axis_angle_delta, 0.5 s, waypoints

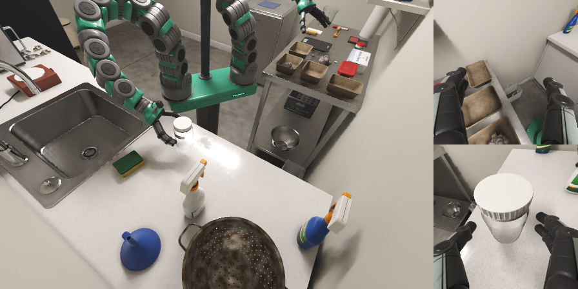R 453 -324 72, 53 63 -57, 77 -64 0, 103, tips 0 -60 146, 12 59 147, -12 59 147. L 233 475 293, 84 9 -53, 5 -99 -10, 126, tips 0 75 145, 12 -74 147, -12 -74 147. Camera 996 -427 659, -56 29 -78, 41 91 5

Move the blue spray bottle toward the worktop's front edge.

right position: 2.1 1.5 6.9; rotation: 0.09 0.24 -0.97 4.6; gripper: 11.9; thumb: 0.0 -0.8 0.0; index: 0.0 0.8 -0.1; middle: 0.0 0.8 -0.1
